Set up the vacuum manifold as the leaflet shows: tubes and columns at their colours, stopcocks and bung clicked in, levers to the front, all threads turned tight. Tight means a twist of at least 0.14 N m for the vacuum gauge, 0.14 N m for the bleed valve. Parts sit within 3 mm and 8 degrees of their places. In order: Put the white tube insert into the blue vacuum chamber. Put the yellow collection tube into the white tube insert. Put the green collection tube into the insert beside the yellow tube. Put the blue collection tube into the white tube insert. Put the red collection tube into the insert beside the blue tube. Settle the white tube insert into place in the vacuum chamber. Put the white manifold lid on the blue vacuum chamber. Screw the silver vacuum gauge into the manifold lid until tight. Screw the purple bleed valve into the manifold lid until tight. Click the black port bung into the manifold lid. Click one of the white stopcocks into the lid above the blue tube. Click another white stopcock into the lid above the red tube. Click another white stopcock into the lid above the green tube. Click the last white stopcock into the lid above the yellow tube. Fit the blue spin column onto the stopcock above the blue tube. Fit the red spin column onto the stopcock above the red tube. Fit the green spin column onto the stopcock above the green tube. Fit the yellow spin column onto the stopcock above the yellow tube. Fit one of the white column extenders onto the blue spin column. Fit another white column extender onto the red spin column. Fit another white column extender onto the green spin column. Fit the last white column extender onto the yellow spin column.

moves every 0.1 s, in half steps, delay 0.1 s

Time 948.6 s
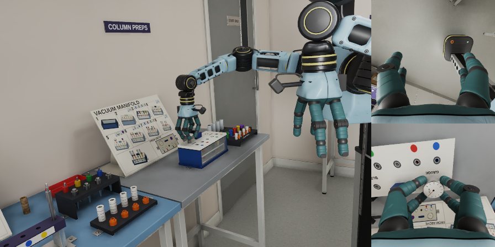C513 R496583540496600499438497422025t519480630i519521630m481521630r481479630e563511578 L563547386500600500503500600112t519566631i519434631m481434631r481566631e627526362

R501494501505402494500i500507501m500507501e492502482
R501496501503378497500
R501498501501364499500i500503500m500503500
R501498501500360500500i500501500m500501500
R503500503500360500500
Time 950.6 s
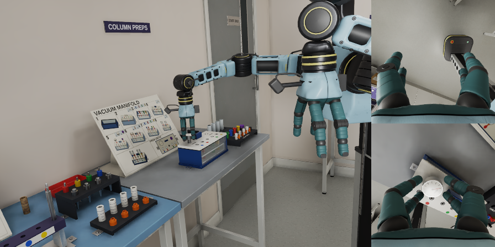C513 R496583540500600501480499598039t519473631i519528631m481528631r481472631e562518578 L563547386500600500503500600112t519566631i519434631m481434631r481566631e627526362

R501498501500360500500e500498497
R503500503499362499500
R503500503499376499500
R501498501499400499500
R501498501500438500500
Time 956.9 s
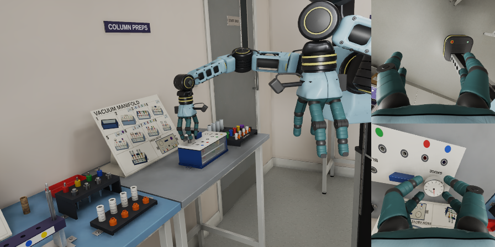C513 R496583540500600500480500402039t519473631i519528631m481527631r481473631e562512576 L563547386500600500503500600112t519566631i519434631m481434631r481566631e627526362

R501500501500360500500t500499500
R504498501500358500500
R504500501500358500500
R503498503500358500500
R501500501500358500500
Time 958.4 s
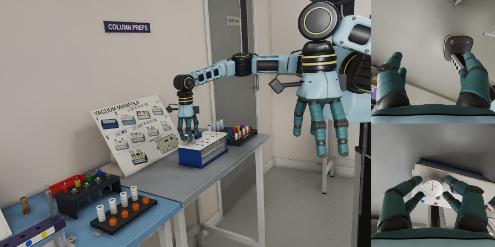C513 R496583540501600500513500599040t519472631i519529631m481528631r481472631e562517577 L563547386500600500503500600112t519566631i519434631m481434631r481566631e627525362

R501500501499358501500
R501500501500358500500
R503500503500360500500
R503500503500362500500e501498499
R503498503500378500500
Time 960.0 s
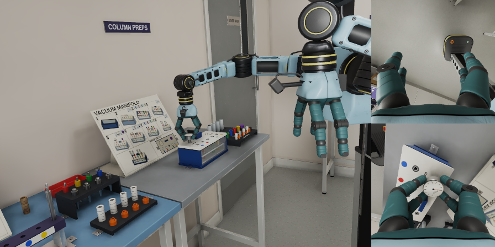C513 R496583540500600500402500517024t519480632i519521632m481520631r481481632e562519578 L563547386500600500503500600112t519566631i519434631m481434631r481566631e627526362

Rt500508496i500485494m500488495r500512495
Rt500509496i500484494m500487495r500513495
R503498503500504500500
R503498503500528500500m500489496
R503498503500560500500
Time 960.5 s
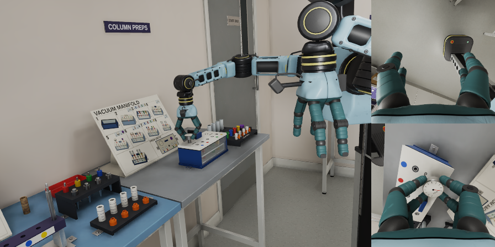C513 R496583540500600500402500522022t519481630i519519631m481518630r481482630e562519578 L563547386500600500503500600112t519566631i519434631m481434631r481566631e627526362

R503498503500596500500
R503498503500622500500t499508497i500484494m500488495r500513495
R503498503500636500500t499510497i500482493m500486495r500515494
R503498503499640501500t500511496i500480492m500484494r500517493
R503498503499642501500t500512495i500479491m500483493r500518492
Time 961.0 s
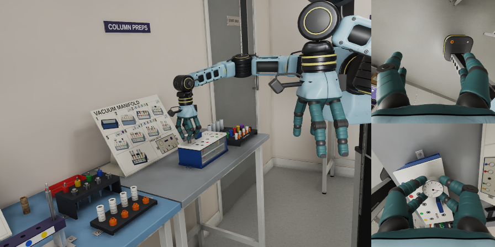C513 R496583540501600500453500589021t519481630i519519630m481518630r481482630e562518577 L563547386500600500503500600112t519566631i519434631m481434631r481566631e627526362

R503498503500642500500t500512496
R503498503500642500500e497492494
R503498503500642500500
R503498503500642500500
R503498503500642500500
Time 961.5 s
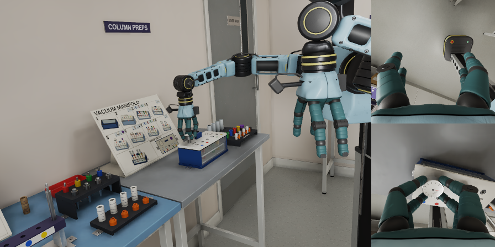C513 R496583539500600500555500583021t519481630i519518630m481517630r481482630e562517578 L563547386500600500503500600112t519566631i519434631m481434631r481566631e627526362

R503498503500642500500
R503498503500642500500e500486494
R504498504500642500500
R504498504500642500500
R504498504500642500500
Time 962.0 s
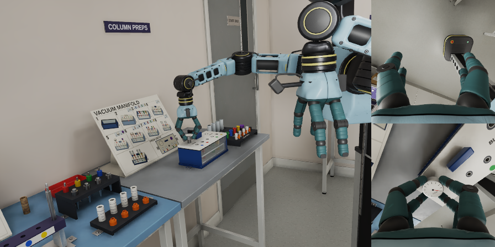C513 R496583539500600499600500491021t519481630i519518630m481517630r481482630e562515577 L563547386500600500503500600112t519566631i519434631m481434631r481566631e627526362

R504498504499642499500
R504498504499642499500
R504498504499642499500
R504498504501642499500
R504498504501642499500
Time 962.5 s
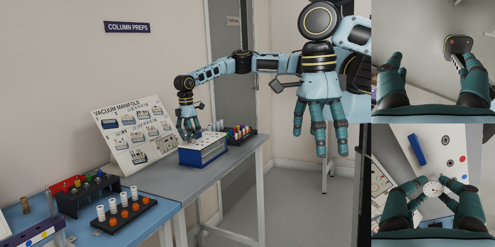C513 R496583539499600499540500408021t519482630i519518630m481517630r481483630e562513577 L563547386500600500503500600112t519566631i519434631m481434631r481566631e627526362

R504498504500642500500
R504498504500638500500e498486490
R504498504500622500500
R504498504499600499500
R504498504500564500500
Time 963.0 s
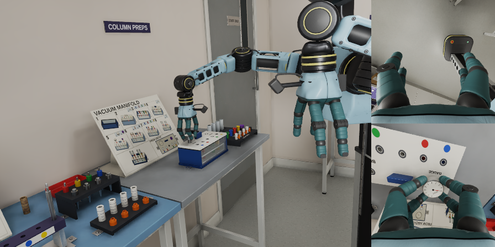C513 R496583540500600500447500415021t519482630i519519630m481517630r481483630e562511576 L563547386500600500503500600112t519566631i519434631m481434631r481566631e627526362

hold
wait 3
Rt500506498i500489496m500491497r500509497
R503496503t500501500i500501500m500501500r500501500
Rt500498500i500502500m500502500r500498500
R503496503500494500500t500496500i500503500m500503500r500496500
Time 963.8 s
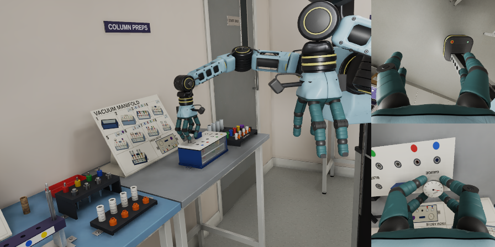C513 R496583540500600500436500423023t519481630i519521631m481519630r481482630e562511575 L563547386500600500503500600112t519566631i519434631m481434631r481566631e627526362

R504498501500470500500t500492500i500506500m500506500r500492500
R504498501500440500500t499492501i500506500m500508501r500491501
R503500500500404500500t499495501i500505500r500494501
R501500501500380500500m500503501
R501500501500364500500i500501500
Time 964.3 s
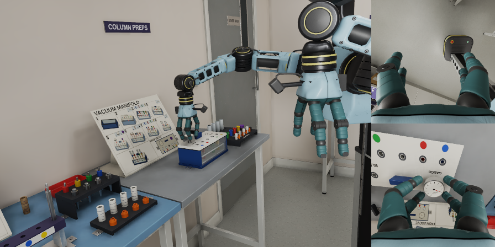C513 R496583540500600500471500404039t519472631i519528631m481528631r481473631e562512576 L563547386500600500503500600112t519566631i519434631m481434631r481566631e627526362

R503498503500360500500r500499500
R503498503500358500500
R503498503500358500500
R501500501500358500500
R501500501500358500500
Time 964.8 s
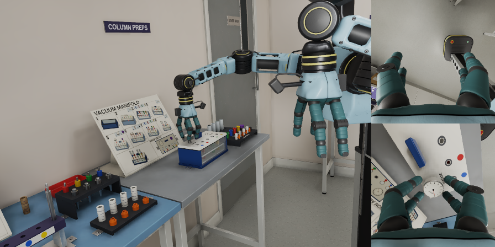C513 R496583540500600500569500428040t518472631i519528631m481528631r481472631e562515577 L563547386500600500503500600112t519566631i519434631m481434631r481566631e627526362

R501500501501358501500e497504497
R503500503501358501500
R503500503500358500500
R503498503500358500500
R501498501500358500500
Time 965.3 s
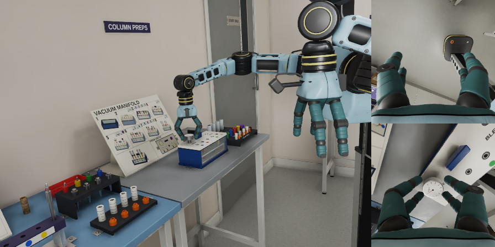C513 R496583540500600500597500526040t518472631i519528631m481528631r481472631e562516577 L563547386500600500503500600112t519566631i519434631m481434631r481566631e627526362

R501498501500358500500
R501500501500358500500
R504500501500358500500
R503500503499358501500
R503498503499358501500e501498501
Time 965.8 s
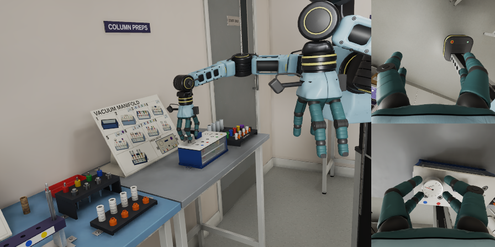C513 R496583540500600501523499597040t518472631i519528631m481528631r481472631e562518578 L563547386500600500503500600112t519566631i519434631m481434631r481566631e627526362

R503498503500360500500
R501498501500360500500
R501498501500358500500
R501500501500360500500
R503500503500376500500
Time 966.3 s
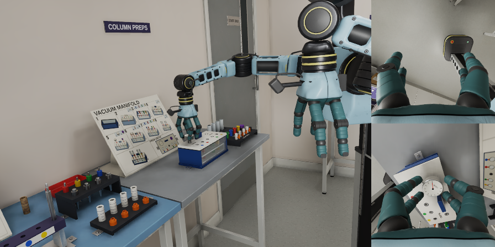C513 R496583540500600500426500567040t518472631i519528631m481528631r481472631e562518578 L563547386500600500503500600112t519566631i519434631m481434631r481566631e627526362

R503500503500400500500
R503500503500438500500
hold
hold
hold
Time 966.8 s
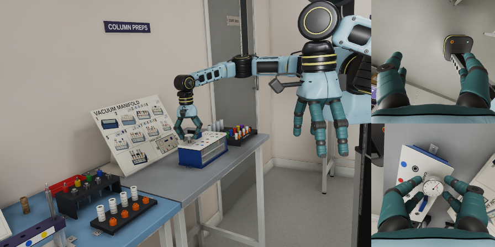C513 R496583540500600500401500517040t518472631i519528631m481528631r481472631e562519578 L563547386500600500503500600112t519566631i519434631m481434631r481566631e627526362

hold
R501500501500500500500t500512500i500489500m500488500r500512500
hold
Rt500511500i500489500m500488500r500512500
Rt500498500i500501500m500500499r500505500
Rt500504498i500494498m500493497r500505498
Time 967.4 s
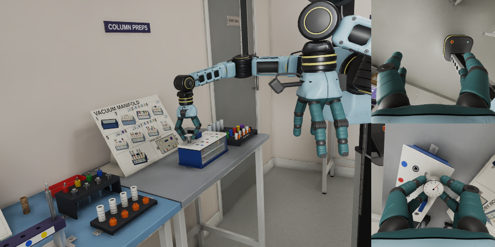C513 R496583540500600500401500517025t518480632i519522632m481520632r481481632e562519578 L563547386500600500503500600112t519566631i519434631m481434631r481566631e627526362

Rt500511496i500485495m500484494r500513495
Rt500513496i500483494m500481493r500516493
R501500501500504500500m500483494
R503500503500530500500
R503498503500560500500
R501498501500596500500
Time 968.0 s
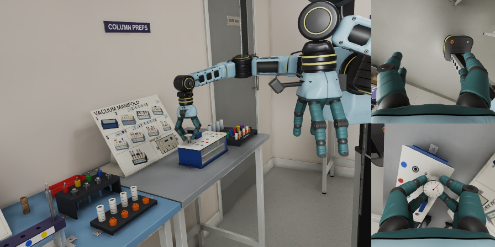C513 R496583540500600500403500526022t519482631i519520631m481518631r481483631e562519578 L563547386500600500503500600112t519566631i519434631m481434631r481566631e627526362

R501498501500620500500i500483494m500482493r500516494
R503500503500636500500t500513495i500481493m500480492r500518492e497494494
R503500503500640500500t500514495i500479492m500478491r500520491
R503500503500642500500t499515494i500478491m500478490r500521490
R503498503500642500500
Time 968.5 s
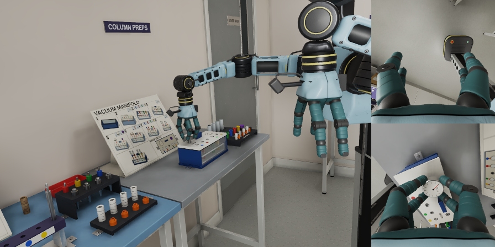C513 R496583540500600500463500593021t519482631i519519631m481518631r481483631e562518577 L563547386500600500503500600112t519566631i519434631m481434631r481566631e627526362

R503498503501642501500
R503498503501642501500e498488493
R503498503501642501500
R502498504500642500500
R502498504500642500500
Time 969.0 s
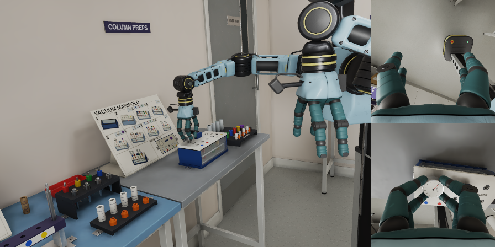C513 R496583539500600501564499577020t519482631i519519631m481517631r481483631e562516577 L563547386500600500503500600112t519566631i519434631m481434631r481566631e627526362

R502498504500642500500
R504498504500642500500
R504498504500642500500
R504498504500642500500
R504498504501642499500
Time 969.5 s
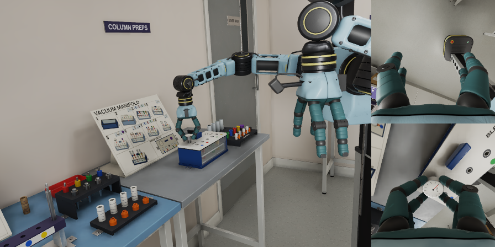C513 R496583539501600500598499481020t519482631i519519631m481517631r481483631e562516577 L563547386500600500503500600112t519566631i519434631m481434631r481566631e627526362

R504498504501642499500e497490492
R504498504500642500500
R504498504500642500500
R504500504500642500500
R503498503500642500500
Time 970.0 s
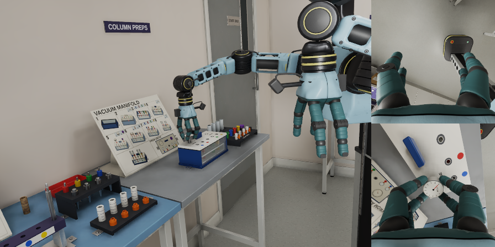C513 R496584539501600499531499405020t519482630i519519631m481518631r481483631e562514576 L563547386500600500503500600112t519566631i519434631m481434631r481566631e627526362

R503498503500638500500
R503498503500622500500e498486490
R503498503500600500500
R503498503500562500500
R503498503500530500500
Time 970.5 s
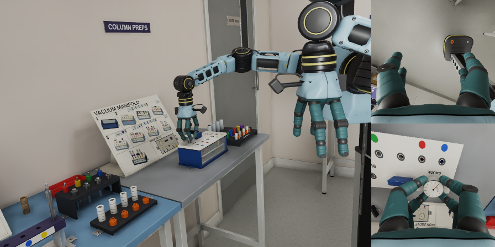C513 R496584540500600499443500418020t519482630i519519631m481518631r481483630e562511575 L563547386500600500503500600112t519566631i519434631m481434631r481566631e627526362

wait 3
Rt499511496i501483493m501483493r501516493
R503496503t500504499i500494498m500494498r500506498
Rt500499500i500501500m500501500r500499500
R503496503500496500500t500497500i500503500m500503500r500497500
R503496503500472500500t500495500i500504500m500504500r500495500
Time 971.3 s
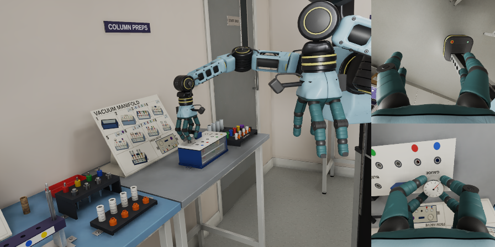C513 R496583540500600499437500422025t519480631i519521631m481520631r481481631e562511575 L563547386500600500503500600112t519566631i519434631m481434631r481566631e627526362

R504498501501440501500t500491500i500508500m500509500r500490500
R504500501501404501500t499492500i500509500m500509500
R503500500500378500500t499496500i500504500m500506500r500495500
R501500501501364499500m500502500
R501500501500358500500i500499500m500499500
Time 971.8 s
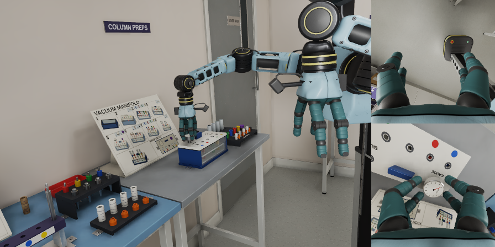C513 R496583540500600500502500400041t518472631i519529631m481529631r481472631e562513576 L563547386500600500503500600112t519566631i519434631m481434631r481566631e627526362

R503500503500358500500m500499500
R503498503500358500500
R503498503500358500500
R501498501500358500500
R501498501500358500500
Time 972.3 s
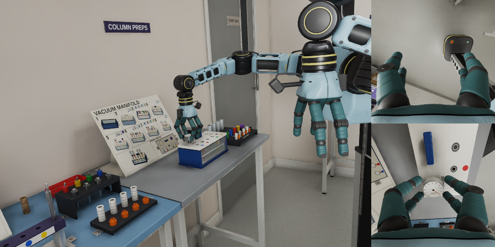C513 R496583540500600500589500454041t518472631i519529631m481528631r481472631e562515577 L563547386500600500503500600112t519566631i519434631m481434631r481566631e627526362

R503500503500358500500e499504499
R503500503499358501500
R503500503499358501500
R501500501500358500500
R501500501500358500500
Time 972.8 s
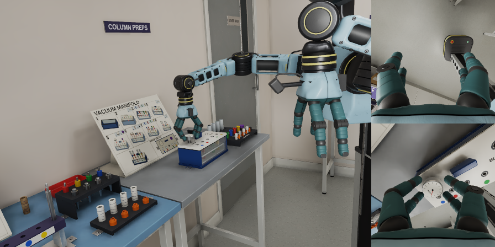C513 R496583540500600500583500556041t518472631i519529631m481528631r481472631e562516577 L563547387500600500503500600112t519566631i519434631m481434631r481566631e627526362

R501498501500358500500
R504498501500360500500
R504498501500360500500
R501498501499358501500
R501500501499358501500e499500499
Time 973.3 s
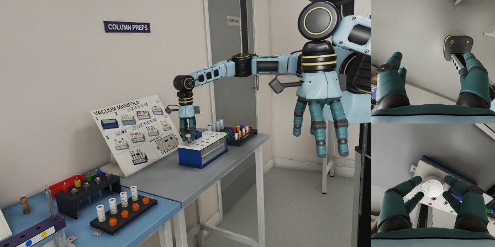C513 R496583540500600501491499600041t518472631i519529631m481528631r481472631e562518578 L563547386500600500503500600112t519566631i519434631m481434631r481566631e627526362

R501500501500358500500
R503500503500358500500
R503498503500362500500
R503498503499378499500
R503498503500400500500
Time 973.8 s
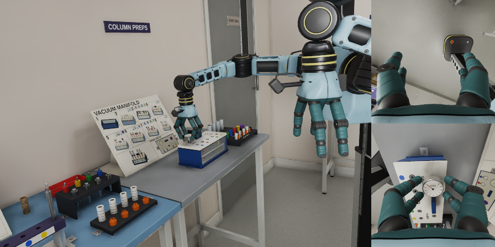C513 R496583540500600500410500543041t518472631i519529631m481528631r481472631e562519578 L563547386500600500503500600112t519566631i519434631m481434631r481566631e627526362

R503500503500436500500
hold
hold
hold
hold
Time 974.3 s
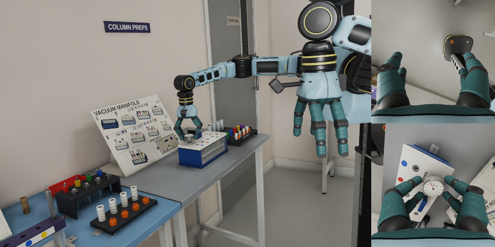C513 R496583540500600500401500516041t518472631i519529631m481528631r481472631e562519578 L563547386500600500503500600112t519566631i519434631m481434631r481566631e627526362

R501500501t500511500i500488500m500488500r500512500
Rt500512500
R501502501t500512500i500488500m500488500r500512500
Rt500501499i500496499m500496499r500503499
Rt500505497i500490496m500491496r500508496
Rt500510495i500483492m500484492r500514493
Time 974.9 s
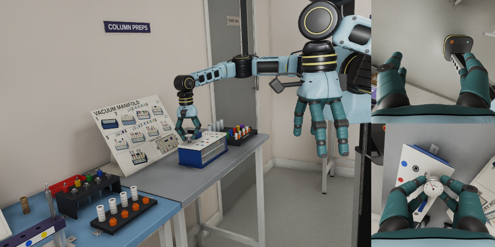C513 R496583540500600500401500516025t518480631i519521631m481519631r481481631e562519578 L563547386500600500503500600112t519566631i519434631m481434631r481566631e627526362

Rt500509497i500485494m500486494r500513495
R501498501500504500500m500488495r500512496
R501498501500528500500i500487495m500489496
R501498501500560500500
R503498503500596500500
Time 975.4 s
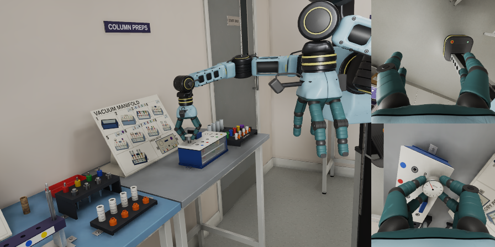C513 R496584540500600500405500530023t518480630i519520630m481518630r481482630e562519578 L563547387500600500503500600112t519566631i519434631m481434631r481566631e627526362

R503498503500620500500t500510497i500486495m500487495r500513495
R503498503500634500500t500511496i500483494m500485494r500515494e498492496
R501498501500638500500t500512495i500481492m500483493r500517493
R501498501501640501500t500513495i500480492m500482493r500518493
R501498501501640501500
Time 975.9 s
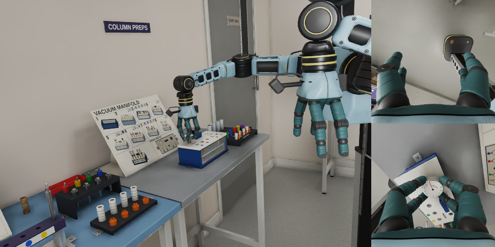C513 R496584540501600500471500596022t519481630i519519630m481517630r481482630e562518577 L563547386500600500503500600112t519566631i519434631m481434631r481566631e627526362

R501498501500640500500
R501498501500640500500
R500498503500640500500
R502498504500640500500e498490496
R502498504500640500500
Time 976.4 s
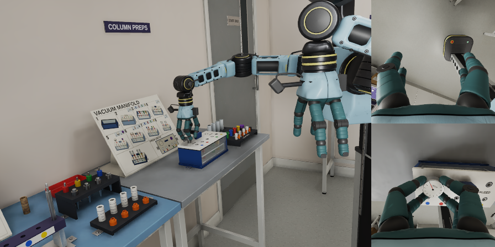C513 R496584539501600500569500573022t519481630i519519630m481517630r481483630e562517577 L563547386500600500503500600112t519566631i519434631m481434631r481566631e627526362

R502498504500640500500
R502498504500640500500
R502498504500640500500
R502498504500640500500
R504498504501640499500
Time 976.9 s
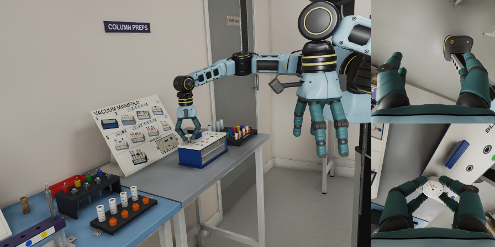C513 R496584539500600499597500476022t519481630i519519630m481517630r481483630e562516577 L563547386500600500503500600112t519566631i519434631m481434631r481566631e627526362

R504498504501640499500e498490493
R504498504500638500500
R504498504500634500500
R504498504500622500500
R504498504500598500500
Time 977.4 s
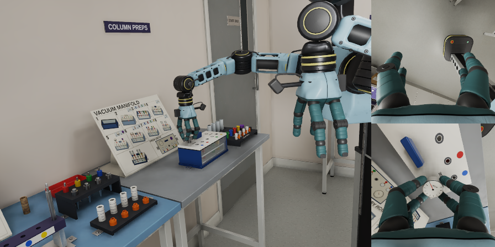C513 R496584539500600500531500405022t519481630i519519630m481517630r481483630e562514576 L563547386500600500503500600112t519566631i519434631m481434631r481566631e627526362

R504498504500572500500
R504498504500554500500
R504498504499548499500e498492493
R504500504499546499500
R503498503500544500500
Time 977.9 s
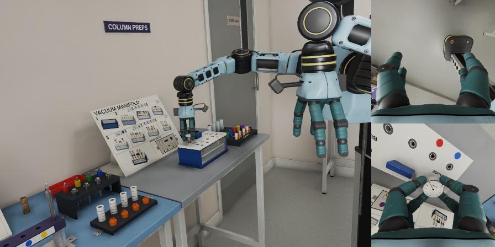C513 R496584540500600499485499401022t519481630i519519630m481517630r481484630e562513576 L563547386500600500503500600112t519566631i519434631m481434631r481566631e627526362

R506498503500532500500
hold
Ri501480492m501482493r501515494
R504498501
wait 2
Rt499509497i501485494m501487495r501512495
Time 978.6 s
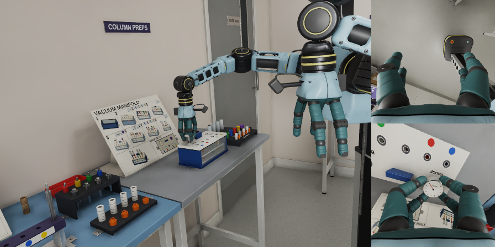C513 R496584540500600500473500404023t519481630i519519630m481518630r481483630e562512576 L563547387500600500503500600112t519566631i519434631m481434631r481566631e627526362

R504496501t500503499i500495498m500495498r500504498
Rt500499500i500501500m500501500r500499500
R504492501t500497500i500503500m500503500r500497500
R506476503500500500500t500495500i500504500m500505500r500495500
R507456507500494500500t500493500i500506500m500508500r500491500
R521444524500478500500t500495501i500506500m500509500r500491501
R538444548501462501500i500504500m500505500r500494501
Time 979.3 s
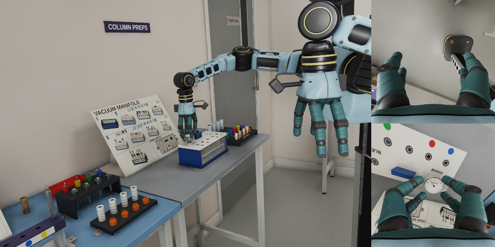C513 R497578541500600500476500403037t519473630i519526631m481526631r481475630e563509577 L563547386500600500503500600112t519566631i519434631m481434631r481566631e627526362

R555456571500444503500
R565468583500426503500
R567482581499404501500
R562490577500386503500
R565494580497374503500
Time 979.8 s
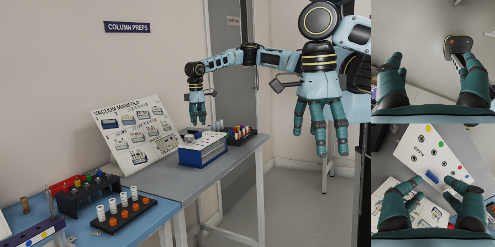C513 R509571556497600499534500406040t519472631i519528631m481528631r481472631e577507595 L563547387500600500503500600112t519566631i519434631m481434631r481566631e627526362

R574496591497370503500
R586498607497368503500
R597500620496368502500
R601500626497370500500
R601500626496370499500
